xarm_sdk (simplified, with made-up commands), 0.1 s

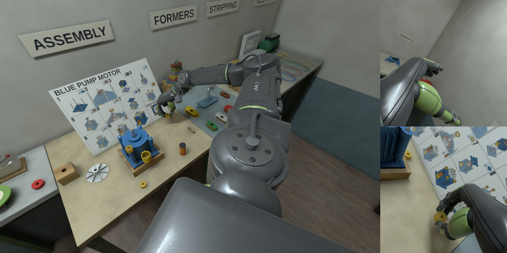R 414 -577 895, 1 -4 -100, 96 27 -1, 16, tips 14 30 124, 24 61 125, 6 62 125, -10 43 56, -22 42 51. L 432 334 1412, 95 -26 -16, -30 -91 -29, 96, tips 15 12 123, 21 -106 124, 4 -106 125, -13 -107 122, -28 -104 102. Base. Head -65 45. Camera 55 -75 1427, 30 -64 -71, -91 -43 0
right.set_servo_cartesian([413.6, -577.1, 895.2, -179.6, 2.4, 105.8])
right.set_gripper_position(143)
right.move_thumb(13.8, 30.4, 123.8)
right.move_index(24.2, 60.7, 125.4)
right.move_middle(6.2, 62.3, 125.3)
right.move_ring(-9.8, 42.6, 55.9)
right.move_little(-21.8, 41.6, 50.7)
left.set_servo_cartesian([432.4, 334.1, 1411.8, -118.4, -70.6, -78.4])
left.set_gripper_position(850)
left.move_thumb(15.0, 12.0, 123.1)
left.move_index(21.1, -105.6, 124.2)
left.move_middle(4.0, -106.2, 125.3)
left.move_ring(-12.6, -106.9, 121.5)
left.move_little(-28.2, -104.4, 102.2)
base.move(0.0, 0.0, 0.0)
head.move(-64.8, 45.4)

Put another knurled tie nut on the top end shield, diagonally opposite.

right.set_servo_cartesian([417.9, -556.0, 908.9, -178.7, 1.4, 126.8])
right.set_gripper_position(11)
right.move_thumb(15.9, 49.8, 117.1)
right.move_index(22.4, 51.2, 122.3)
right.move_middle(5.8, 52.1, 121.1)
right.move_ring(-9.9, 42.9, 55.8)
right.move_little(-21.2, 41.2, 51.5)
left.set_servo_cartesian([432.5, 334.2, 1411.7, -118.4, -70.7, -78.4])
base.move(-0.1, -0.1, 0.0)
